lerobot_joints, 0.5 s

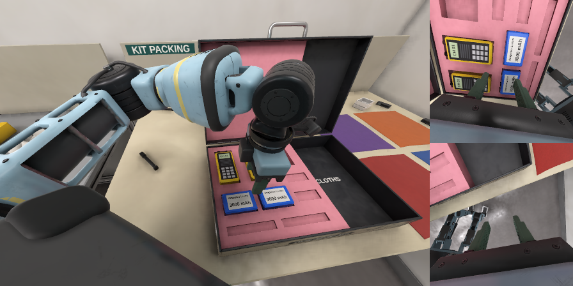R joints 128 69 -73 129 106 -106 37, 381 -306 161, 0 0 -100, 42 -91 0, 50. L joints 127 19 -80 110 98 -99 28, 418 28 128, 1 0 -100, -90 -43 -1, 54. Torso joints 340. Base. Head 25 45. Camera 210 35 424, 65 30 -70, 42 -91 0
{"right_j1.pos": 128.1, "right_j2.pos": 69.1, "right_j3.pos": -73.4, "right_j4.pos": 129.0, "right_j5.pos": 106.2, "right_j6.pos": -105.7, "right_j7.pos": 37.4, "right_grip.pos": 46, "left_j1.pos": 126.6, "left_j2.pos": 18.9, "left_j3.pos": -80.4, "left_j4.pos": 110.3, "left_j5.pos": 97.6, "left_j6.pos": -98.8, "left_j7.pos": 28.0, "left_grip.pos": 49, "t1.pos": 340.1, "forward.pos": 0.0, "left.pos": 0.0, "turn_left.pos": 0.0, "pan.pos": 24.8, "tilt.pos": 44.5}

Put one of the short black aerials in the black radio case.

{"right_j1.pos": 128.0, "right_j2.pos": 69.1, "right_j3.pos": -73.4, "right_j4.pos": 129.0, "right_j5.pos": 106.2, "right_j6.pos": -105.7, "right_j7.pos": 37.4, "right_grip.pos": 46, "left_j1.pos": 125.3, "left_j2.pos": 37.9, "left_j3.pos": -77.1, "left_j4.pos": 123.6, "left_j5.pos": 100.6, "left_j6.pos": -100.7, "left_j7.pos": 11.5, "left_grip.pos": 42, "t1.pos": 340.6, "forward.pos": 0.0, "left.pos": -0.1, "turn_left.pos": 0.0, "pan.pos": 24.9, "tilt.pos": 44.5}
